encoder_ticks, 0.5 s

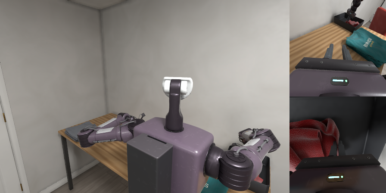R joints 93 15 -130 45 -49 19 -140, 711 -223 45, 27 1 -96, 96 2 27, 5. L joints 111 128 -108 128 -46 34 -124, 386 336 242, 61 -67 -42, -74 -67 0, 29. Torso joints 714. Base. Camera -453 -280 779, 73 64 -24, 65 -76 0
3108,2220,572,2556,1493,2270,454,5,3306,3505,823,3506,1520,2430,640,29,714,0,0,2048

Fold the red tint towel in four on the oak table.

3122,2231,576,2580,1491,2258,458,4,3306,3505,823,3507,1520,2430,640,29,714,0,0,2048
